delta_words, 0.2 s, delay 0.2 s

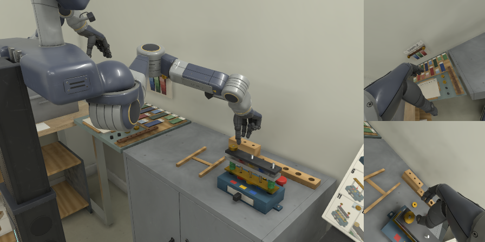R 200 474 936, 0 100 -1, 55 1 83, 42, tips 15 18 125, 23 75 126, 6 76 125, -10 41 66, -21 39 59. L -352 252 1257, 0 100 -1, -54 0 -84, 96, tips 15 12 123, 21 -106 124, 4 -106 125, -13 -107 122, -28 -104 102. Base. Camera 1555, -1 40 92, 100 2 0

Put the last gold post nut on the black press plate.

R right 21 down 3 away 12 ccw 17 open 1t500500500i500500500m500501500l499500500 L right 0 B500500500
